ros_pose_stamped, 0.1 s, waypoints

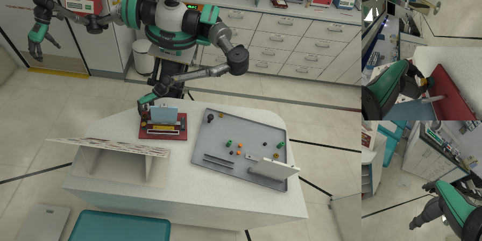R 399 -521 222, -1 0 -100, 98 -20 -1, 96, tips 15 -12 123, 21 106 124, 4 106 125, -13 107 122, -28 104 102. L 502 10 53, 55 10 -83, -24 97 -4, 8, tips 12 -31 124, 16 -62 125, 7 -45 63, -10 -42 56, -22 -42 51. Base. Camera 1013 278 868, -55 -8 -83, -26 96 8
right_pose: {position: {x: 0.3995, y: -0.5211, z: 0.2215}, orientation: {x: -0.774, y: -0.633, z: 0.005, w: 0.002}}
right_gripper: {position: 0.0960}
right_thumb: {thumb_x: 0.0150, thumb_y: -0.0121, thumb_z: 0.1231}
right_index: {index_x: 0.0211, index_y: 0.1057, index_z: 0.1242}
right_middle: {middle_x: 0.0040, middle_y: 0.1063, middle_z: 0.1253}
right_ring: {ring_x: -0.0125, ring_y: 0.1067, ring_z: 0.1216}
right_little: {little_x: -0.0281, little_y: 0.1044, little_z: 0.1022}
left_pose: {position: {x: 0.5015, y: 0.0101, z: 0.0532}, orientation: {x: -0.120, y: 0.950, z: 0.016, w: 0.289}}
left_gripper: {position: 0.0075}
left_thumb: {thumb_x: 0.0124, thumb_y: -0.0310, thumb_z: 0.1236}
left_index: {index_x: 0.0156, index_y: -0.0624, index_z: 0.1251}
left_middle: {middle_x: 0.0068, middle_y: -0.0447, middle_z: 0.0629}
left_ring: {ring_x: -0.0103, ring_y: -0.0420, ring_z: 0.0561}
left_little: {little_x: -0.0218, little_y: -0.0417, little_z: 0.0511}
base: {forward: 0.0000, left: 0.0000, turn_left: 0.000}

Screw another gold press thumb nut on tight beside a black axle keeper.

right_pose: {position: {x: 0.3988, y: -0.5208, z: 0.2215}, orientation: {x: -0.772, y: -0.636, z: 0.008, w: 0.002}}
right_thumb: {thumb_x: 0.0149, thumb_y: -0.0120, thumb_z: 0.1231}
left_pose: {position: {x: 0.5011, y: 0.0104, z: 0.0546}, orientation: {x: -0.122, y: 0.949, z: 0.018, w: 0.289}}
left_gripper: {position: 0.0000}
left_thumb: {thumb_x: 0.0134, thumb_y: -0.0380, thumb_z: 0.1217}
left_index: {index_x: 0.0186, index_y: -0.0554, index_z: 0.1231}
left_ring: {ring_x: -0.0095, ring_y: -0.0411, ring_z: 0.0569}
left_little: {little_x: -0.0212, little_y: -0.0412, little_z: 0.0514}
base: {forward: 0.0003, left: 0.0001, turn_left: 0.000}
